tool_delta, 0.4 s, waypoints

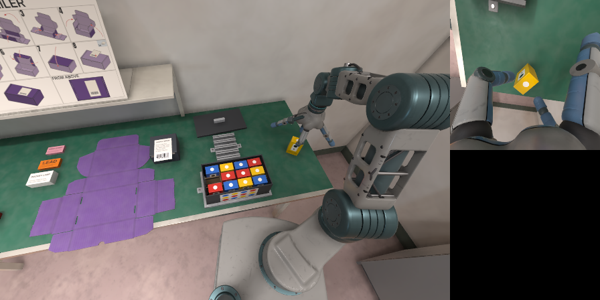R 325 618 489, 0 100 -1, 41 1 91, 60, tips 0 -40 157, 124 0 139, 0 39 157, -124 0 138. Base. Head 7 56. Camera 742, 0 83 56, 100 0 0

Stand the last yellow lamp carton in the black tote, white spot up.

R498504509499499500499t500500500i500500500m500500500r500500500 B500500500
